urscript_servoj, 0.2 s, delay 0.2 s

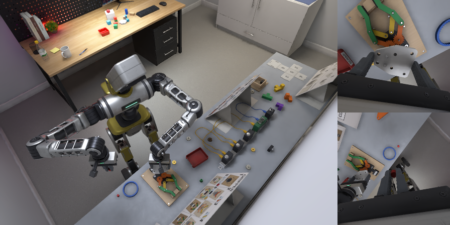R joints 128 59 -103 111 -65 102 83, 372 -259 348, 0 0 -100, -52 -85 0, 12. L joints 92 11 -102 93 91 -78 45, 407 -15 128, 0 -1 -100, -60 -80 1, 87. Torso joints 435. Base. Camera 918 -231 1303, -54 31 -78, 55 83 -5
servoj([2.2395, 1.0374, -1.7987, 1.9388, -1.1329, 1.7782, 1.4551]) # right
rq_move(226) # right
servoj([1.6014, 0.2001, -1.7740, 1.6257, 1.5958, -1.3666, 0.7789]) # left
rq_move(54) # left
set_torso([0.435])
set_base([0.000, 0.000, 0.0000])

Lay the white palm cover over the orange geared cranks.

servoj([2.2432, 1.0350, -1.7965, 1.9341, -1.1286, 1.7833, 1.4544]) # right
rq_move(255) # right
servoj([1.5734, 0.1486, -1.8195, 1.5327, 1.5848, -1.3231, 0.1278]) # left
rq_move(77) # left
set_torso([0.432])
set_base([0.000, 0.000, -0.0002])
